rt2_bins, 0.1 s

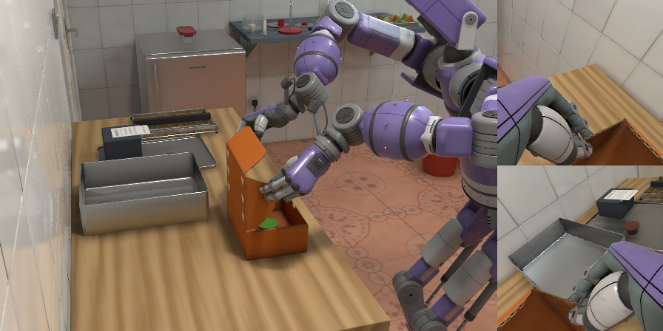R 641 89 178, 50 57 -65, 64 -75 -17, 0, tips 15 39 124, 23 53 125, 7 53 125, -10 42 57. L 603 306 178, 68 -37 -64, -34 -92 18, 0, tips 16 -39 125, 23 -54 125, 7 -53 126, -10 -42 57. Base. Camera 743 1392 752, -8 -90 -43, -100 9 0

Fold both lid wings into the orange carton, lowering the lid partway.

0 126 131 128 134 129 117 255 128 128 128 128 128 128 128 128 128 128 128 128 127 125 128 122 127 140 255 128 128 128 128 128 128 128 128 128 128 128 128 128 128 128
